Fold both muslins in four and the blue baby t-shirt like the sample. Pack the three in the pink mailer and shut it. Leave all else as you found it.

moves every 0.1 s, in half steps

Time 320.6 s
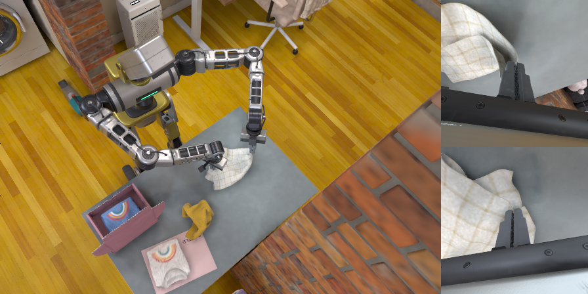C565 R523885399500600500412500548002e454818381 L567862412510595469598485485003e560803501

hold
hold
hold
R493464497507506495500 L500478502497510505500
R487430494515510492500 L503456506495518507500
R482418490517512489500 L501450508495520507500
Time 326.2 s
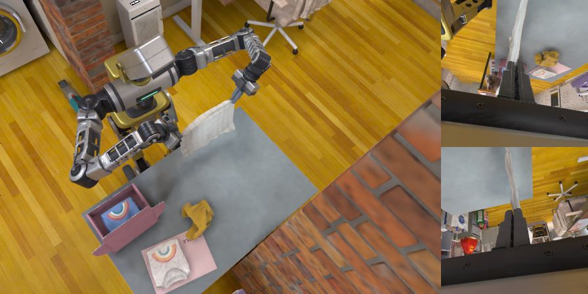C565 R485807401543582537435500576002e404796353 L537808445457583464565500424003e552801526

hold
hold
hold
hold
hold
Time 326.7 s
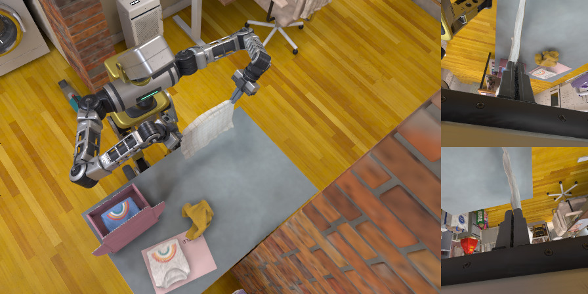C565 R485807401543582537435500576002e404796353 L537808445457583464565500424003e552801526

hold
hold
hold
hold
hold
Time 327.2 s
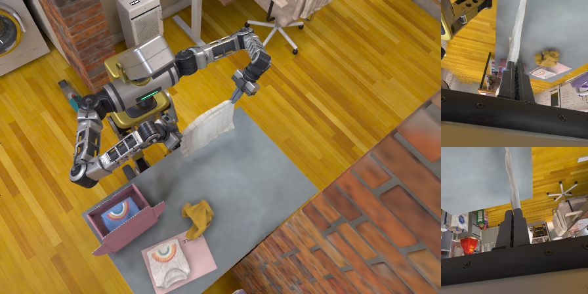C565 R485807401543582537435500576002e404796353 L537808445457583464565500424003e552801526

hold
hold
hold
hold
hold
hold
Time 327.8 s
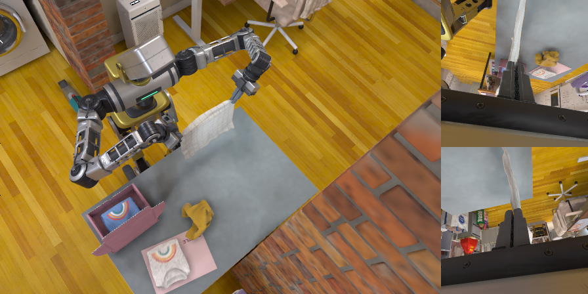C565 R485807401543582537435500576002e404796353 L537808445457583464565500424003e552801526

B495500500
B482500500
B466500500
B455500501
B452500501
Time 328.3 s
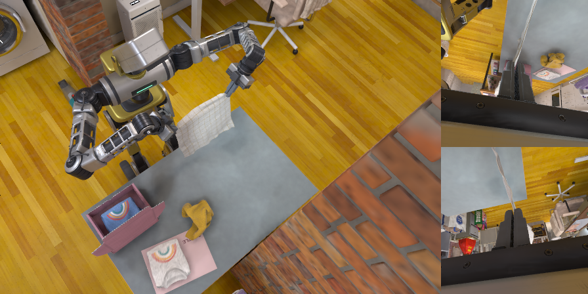C565 R478807412543582537435500576002e397796364 L530808455457583464565500424003e545801536

B459500500
B474500500
hold
hold
hold
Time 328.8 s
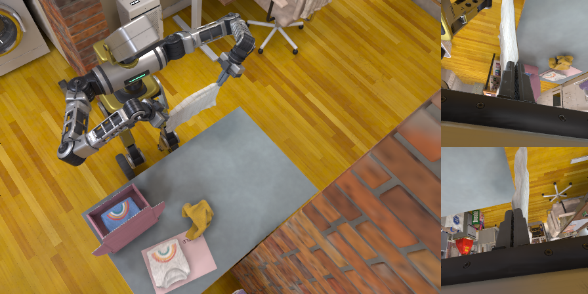C565 R471807421543582537435500576002e390796373 L523808465457583463565500424003e538801546

hold
hold
hold
hold
hold
